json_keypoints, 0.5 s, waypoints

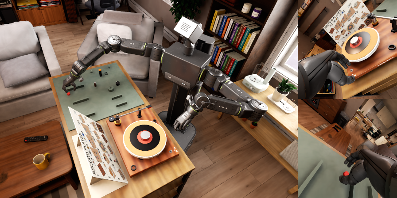R 572 -585 81, 0 0 -100, 83 -56 -1, 34, tips 13 16 104, 20 63 105, 5 62 105, -9 33 56, -18 33 50. L 434 197 177, 1 0 -100, -94 35 -1, 29, tips 12 -19 104, 20 -61 105, 5 -60 105, -8 -34 55, -18 -32 50. Base. Camera 1087 385 1067, -58 -36 -73, -58 81 6
{"right": {"points": [572.0, -585.2, 201.4, 549.3, -569.4, 81.5, 594.0, -599.9, 81.2], "thumb": [12.8, 15.8, 104.3], "index": [20.1, 62.9, 105.3], "middle": [5.1, 62.2, 104.9], "ring": [-8.8, 33.4, 55.6], "little": [-18.2, 32.8, 50.1]}, "left": {"points": [432.9, 197.3, 297.4, 410.8, 206.0, 177.2, 456.7, 189.0, 177.5], "thumb": [12.2, -18.7, 104.3], "index": [19.6, -60.6, 105.4], "middle": [5.4, -60.1, 104.9], "ring": [-8.5, -33.7, 55.4], "little": [-18.1, -32.4, 49.6]}, "base": [0.0, 0.0, 0.000]}

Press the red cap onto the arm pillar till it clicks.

{"right": {"points": [570.0, -633.2, 171.2, 549.5, -616.0, 51.1, 590.6, -651.3, 51.3], "thumb": [13.0, 16.5, 104.4], "index": [20.1, 62.3, 105.3], "middle": [5.0, 62.7, 104.8], "ring": [-8.9, 33.4, 55.6], "little": [-18.0, 32.8, 50.3]}, "left": {"points": [433.2, 197.3, 297.3, 411.0, 206.1, 177.2, 456.8, 189.0, 177.4], "thumb": [12.4, -19.4, 104.4], "index": [19.9, -60.8, 105.4], "middle": [5.4, -60.2, 104.9], "ring": [-8.5, -33.9, 55.4], "little": [-17.9, -32.4, 49.7]}, "base": [-0.1, 0.0, 0.000]}
